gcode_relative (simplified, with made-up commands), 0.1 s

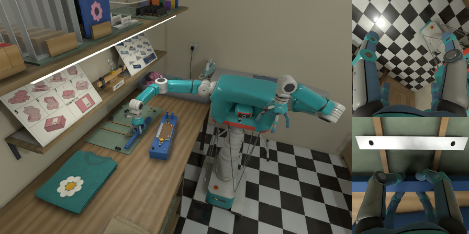R 368 -652 856, -2 0 -100, -70 71 1, 30, tips 0 -21 122, 21 0 122, 0 23 122, -23 0 122. L 399 131 1164, 1 0 -100, 0 -100 0, 126, tips 0 73 123, 73 0 123, 0 -73 123, -73 0 123. Base. Camera 1345 -96 1773, -78 -23 -58, -31 95 4

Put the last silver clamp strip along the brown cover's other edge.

T1 M100 (thumb) 0.0 -5.7 2.0
T1 M100 (index) 8.1 0.0 3.0
T1 M100 (middle) 0.5 8.6 3.0
T1 M100 (ring) -8.5 0.0 3.0
